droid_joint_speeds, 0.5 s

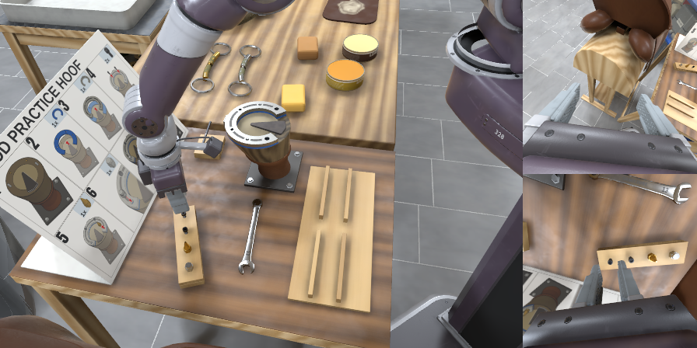R joints 28 73 8 63 -5 37 -9, 492 -433 78, -4 -3 -100, 27 96 -4, 28. L joints 28 -9 53 133 128 46 3, 358 201 297, 69 -28 -67, -37 -93 0, 94. Torso joints 865. Base. Camera 590 100 699, -31 -60 -74, -86 51 -5

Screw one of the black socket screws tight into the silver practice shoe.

[0.03, -0.01, 0.02, 0.02, 0.13, -0.06, -0.04, 0.70, 0.00, 0.00, 0.00, 0.00, 0.00, 0.00, 0.00, 0.00, 0.000, 0.000, 0.000, 0.000]
